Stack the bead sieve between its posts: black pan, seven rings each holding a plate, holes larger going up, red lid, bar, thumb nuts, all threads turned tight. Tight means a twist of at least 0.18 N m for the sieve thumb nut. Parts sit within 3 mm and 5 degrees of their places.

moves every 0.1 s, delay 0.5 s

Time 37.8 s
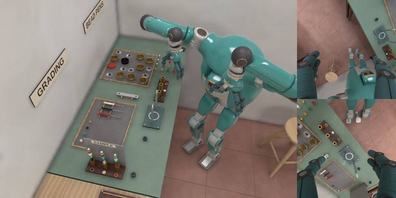C548 R537732510500600500565500424101t500440645i512558647m488558647e507694576 L588692421499600501435499576126t500575645i512426647m488426647e653669411

R471519540t500509500
R471519541t500501500i500496500m500496500
R470518541t500512500i500487499m500487499
R470518540t500503500i500500501m500500501
R470519540t500511499i500494500m500494500
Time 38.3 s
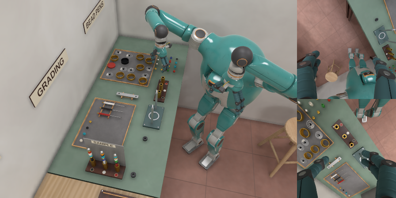C548 R522741531500600500565500424079t500449646i512545646m488545646e514696601 L588692421499600501435499576126t500575645i512426647m488426647e653669411

R470519541t500498500i500506500m500506500
R471519541t500497500
R471519540
R470518540
R469519540e504501504
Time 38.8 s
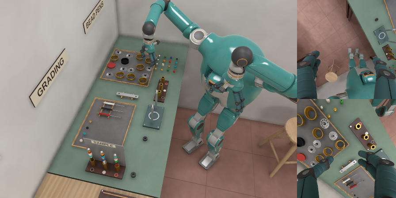C548 R506752553500600500565500424062t500459646i512538647m488538647e531691622 L588692421499600501435499576126t500575645i512426647m488426647e653669411

R470519540e501504502
R470519540500500500500
R470519541
R470518540
R471521539
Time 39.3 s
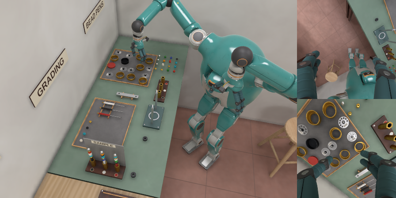C548 R490762575500600500565500424068t500457645i512542646m488542646e541686627 L588692421499600501435499576126t500575645i512426647m488426647e653669411

R473523537500501501500
R477526531
R483526523
R491523512
R497517504
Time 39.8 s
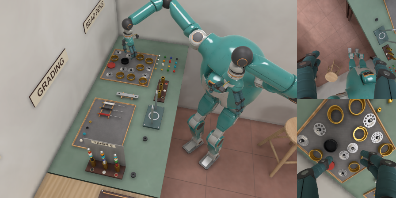C548 R473773598500600500565499424068t500457645i512542646m488542646e539689627 L588691421499600500435499576126t500575645i512426647m488426647e653669411

R499509501
R500503500500500500500
R500501499
hold
hold
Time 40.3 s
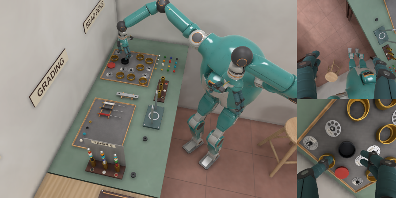C548 R464787610500600500564500423068t500457645i512542646m488542646e531695623 L588692421499600500435499576126t500575645i512426647m488426647e653669411

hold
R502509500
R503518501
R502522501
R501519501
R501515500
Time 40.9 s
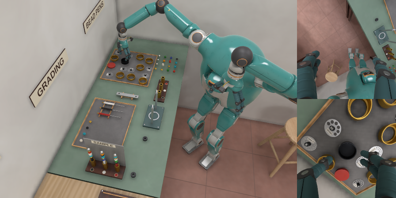C548 R464788610500600500564500423068t500457645i512542646m488542646e530696623 L588692421499600500435499576126t500575645i512426647m488426647e653669411

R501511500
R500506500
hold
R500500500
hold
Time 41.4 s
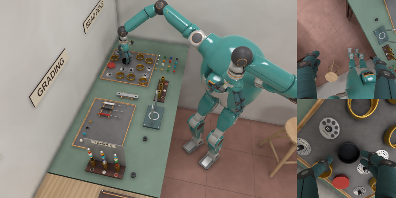C548 R465797611500600500564500423068t500457645i512542646m488542646e528698621 L588692421499600500435499576126t500575645i512426647m488426647e653669411

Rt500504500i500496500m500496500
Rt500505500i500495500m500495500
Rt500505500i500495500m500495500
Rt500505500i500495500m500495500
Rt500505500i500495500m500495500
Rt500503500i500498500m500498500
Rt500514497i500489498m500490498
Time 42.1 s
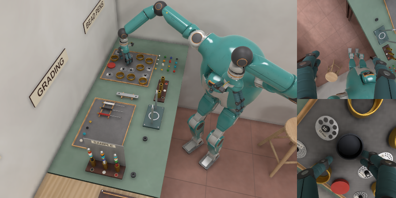C548 R465799611500600500564500423065t500459646i512541646m488541646e527699621 L588692421499600500435499576126t500575645i512426647m488426647e653669411

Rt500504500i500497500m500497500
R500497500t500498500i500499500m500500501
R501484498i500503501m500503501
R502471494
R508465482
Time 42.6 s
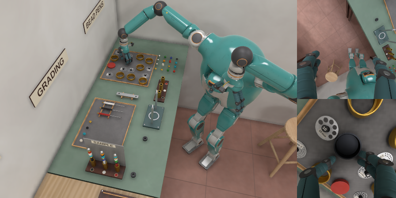C548 R465799611500600500564500423053t500465646i512535646m488535646e527699621 L588692421499600500435499576126t500575645i512426647m488426647e653669411

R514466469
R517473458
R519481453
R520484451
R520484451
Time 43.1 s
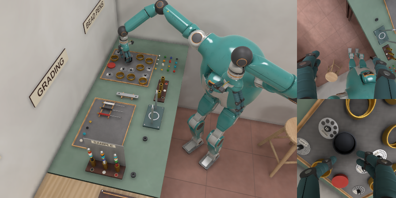C548 R465792609500600500564500423049t500467645i512533646m488532647e530696622 L588692421499600500435499576126t500575645i512426647m488426647e653669411

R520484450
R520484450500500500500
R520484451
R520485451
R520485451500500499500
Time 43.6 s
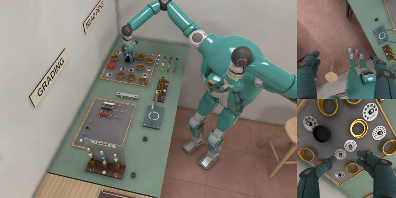C548 R475779587499600500564500423049t500466645i512533647m488533647e534691624 L588692421499600500435499576126t500575645i512426647m488426647e653669411

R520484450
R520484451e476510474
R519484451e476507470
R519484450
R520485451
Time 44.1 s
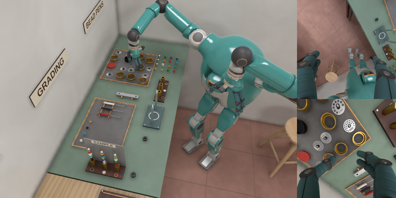C548 R487769557499600500564501423049t500466645i512533647m488533647e526696618 L588692421499600500435499576126t500575645i512426647m488426647e653669411

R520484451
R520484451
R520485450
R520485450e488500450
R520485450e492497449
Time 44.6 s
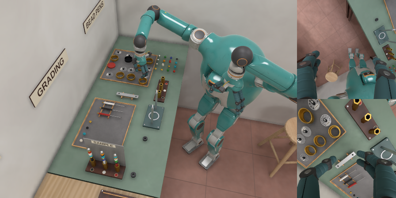C548 R497761533500600500564501423049t500466645i512533647m488533647e515700605 L588692421499600500435499576126t500575645i512426647m488426647e653669411

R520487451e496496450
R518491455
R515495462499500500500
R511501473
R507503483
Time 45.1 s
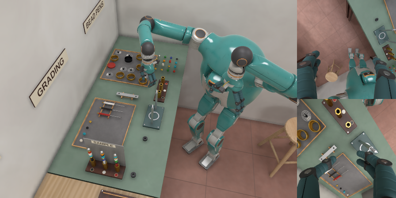C548 R508752505500600501564501423049t500466645i512533647m488533647e505703580 L588692421499600500435499576126t500575645i512426647m488426647e653669411

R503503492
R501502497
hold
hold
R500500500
